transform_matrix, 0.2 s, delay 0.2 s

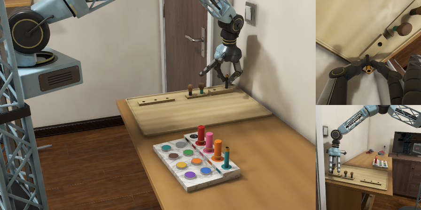R 900 -116 76, 12 14 -98, -30 95 10, 9, tips 0 -18 176, 30 117 164, 0 14 178, -30 117 163. Camera -374 -1220 690, 56 72 -41, 78 -63 -4
matrix: -0.945 -0.304 0.121 0.900 -0.287 0.948 0.140 -0.116 -0.158 0.097 -0.983 0.076; gripper: 0.009; thumb: 0.000 -0.018 0.176; index: 0.030 0.117 0.164; middle: 0.000 0.014 0.178; ring: -0.030 0.117 0.163

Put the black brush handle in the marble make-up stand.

matrix: -0.947 -0.296 0.123 0.898 -0.279 0.950 0.139 -0.116 -0.158 0.097 -0.983 0.103; gripper: 0.000; thumb: 0.000 -0.009 0.172; index: 0.030 0.110 0.169; middle: 0.000 0.000 0.172; ring: -0.030 0.109 0.170
